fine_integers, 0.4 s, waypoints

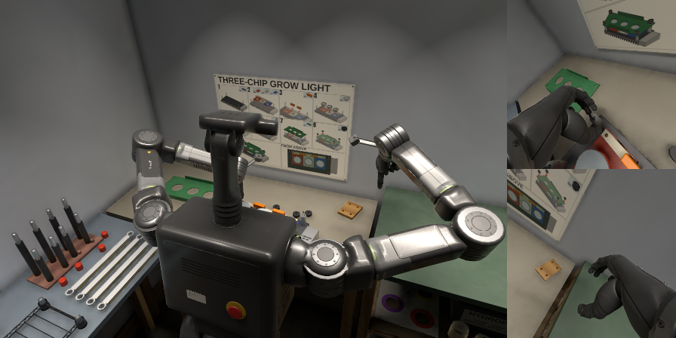R 539 -295 233, 0 0 -100, 100 -3 0, 66, tips 15 6 124, 24 87 126, 6 87 126, -10 40 66, -21 39 60. L 500 222 78, 16 -10 -98, -52 -86 0, 29, tips 15 -25 125, 24 -69 125, 7 -69 125, -10 -41 65, -22 -40 58. Base. Camera -460 -323 896, 76 37 -54, 39 -92 -7
53919,-29450,23292,-22493,-21922,13,6564,1486,638,12441,2403,8683,12553,629,8720,12559,-1021,4005,6580,-2127,3940,5960,50014,22189,7785,29618,-8218,2866,2912,1510,-2471,12455,2407,-6911,12509,666,-6856,12503,-966,-4092,6521,-2163,-3970,5840,0,0,0

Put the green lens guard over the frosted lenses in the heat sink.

53910,-29466,23290,-22484,-21914,19,6578,1473,648,12442,2401,8700,12553,627,8737,12562,-1031,4026,6535,-2092,3945,5964,51367,24957,12796,28727,-9919,2231,1852,1510,-3071,12455,2407,-6511,12509,666,-6356,12503,-965,-3992,6582,-2161,-3925,5953,10,-5,1
